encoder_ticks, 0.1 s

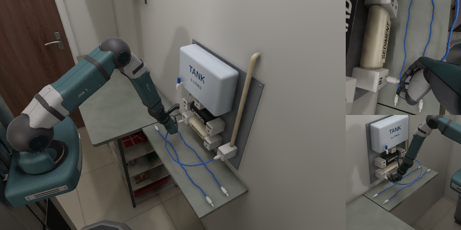R joints -25 60 101 -9 140, 604 271 948, 55 69 -48, -1 -57 -82, 0, tips 17 36 107, 19 51 109, 7 45 63. Torso joints 838. Camera 287 -561 1775, 26 71 -65, 94 -34 0
1758,2730,3192,1945,3643,0,17,36,107,19,51,109,7,45,63,838

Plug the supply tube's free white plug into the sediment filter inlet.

1761,2743,3154,1972,3645,0,21,61,89,25,29,89,7,45,62,838
